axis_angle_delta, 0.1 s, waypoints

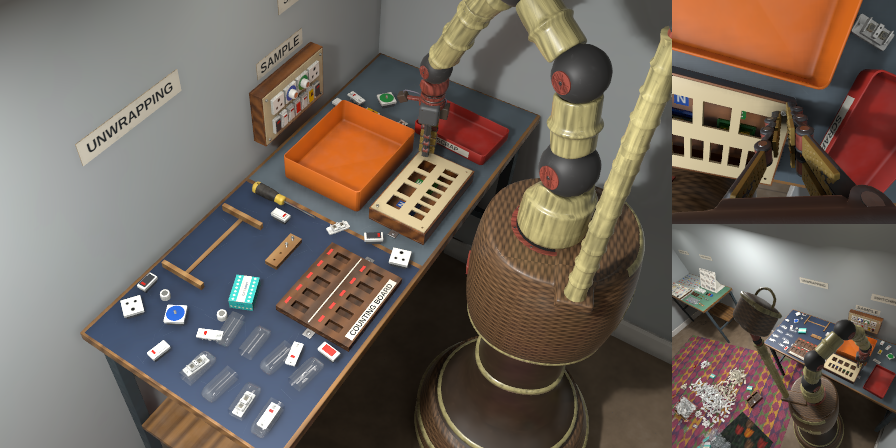R 367 -320 63, 0 0 -100, -5 -100 0, 8. Base. Camera 249 1228 1474, 16 -64 -75, -97 -24 0

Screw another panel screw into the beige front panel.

position: 0.0 0.2 0.0; rotation: 0.01 -0.01 -1.00 25.1; gripper: 0.0
base: 0.0 0.0 0.0
